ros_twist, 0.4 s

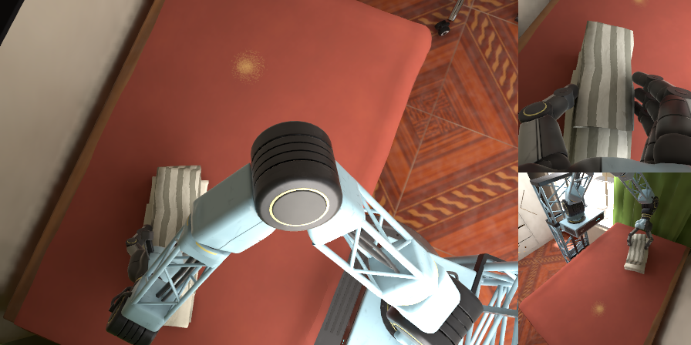R 617 53 132, 15 -62 -77, -93 -35 10, 97, tips 0 -57 176, 30 54 178, 0 63 178, -30 61 177. Camera 396 57 1389, 7 -16 -98, -92 -38 0

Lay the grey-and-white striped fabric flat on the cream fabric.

twist: {linear: {x: -0.013, y: 0.095, z: -0.065}, angular: {x: 0.00, y: 0.00, z: -0.07}}
gripper: {position: 0.081}
thumb: {thumb_x: 0.000, thumb_y: 0.000, thumb_z: 0.000}
index: {index_x: 0.000, index_y: -0.006, index_z: -0.001}
middle: {middle_x: 0.000, middle_y: -0.008, middle_z: -0.001}
ring: {ring_x: 0.000, ring_y: -0.005, ring_z: 0.000}
